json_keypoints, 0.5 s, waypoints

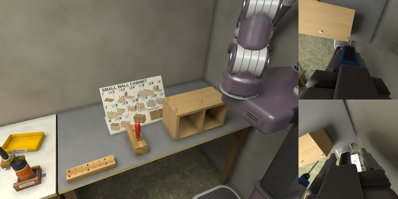R 380 -275 1178, -1 0 -100, -20 -98 0, 80. L 350 -77 1222, -3 -1 -100, 0 -100 1, 46. Base. Camera -353 691 1659, 77 -29 -57, -37 -93 -2
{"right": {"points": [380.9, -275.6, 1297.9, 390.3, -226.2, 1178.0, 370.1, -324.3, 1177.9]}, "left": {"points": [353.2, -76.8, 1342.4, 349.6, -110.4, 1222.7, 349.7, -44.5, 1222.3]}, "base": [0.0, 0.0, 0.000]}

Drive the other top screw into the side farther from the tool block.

{"right": {"points": [381.3, -275.7, 1297.5, 390.6, -226.3, 1177.6, 370.4, -324.4, 1177.5]}, "left": {"points": [353.0, -78.4, 1310.4, 349.5, -107.4, 1190.7, 349.5, -50.9, 1190.3]}, "base": [0.0, 0.2, 0.000]}
